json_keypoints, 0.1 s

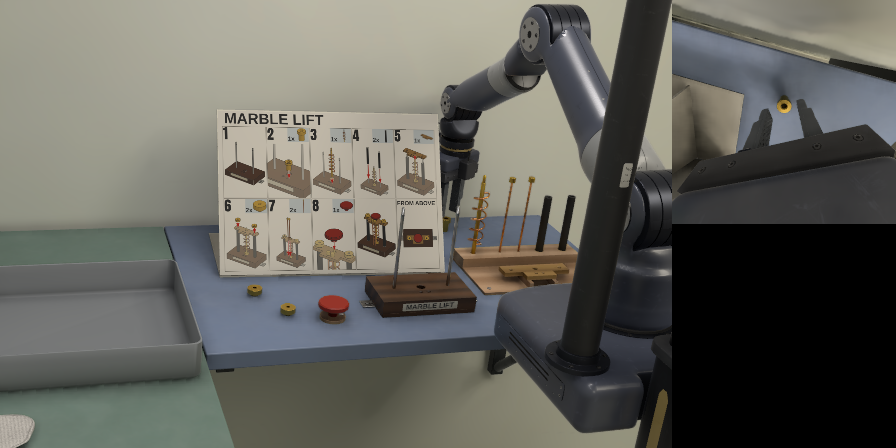R 645 47 51, 0 0 -100, 50 -86 0, 38. Base. Camera -1137 889 805, 87 -30 -38, -29 -95 9
{"arm": {"points": [645.2, 46.8, 170.7, 630.5, 72.2, 50.7, 659.8, 22.1, 50.6]}, "base": [0.0, 0.0, 0.000]}

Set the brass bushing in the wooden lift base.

{"arm": {"points": [646.1, 47.3, 166.9, 631.3, 72.7, 47.0, 660.5, 22.6, 46.8]}, "base": [0.0, -0.2, 0.000]}
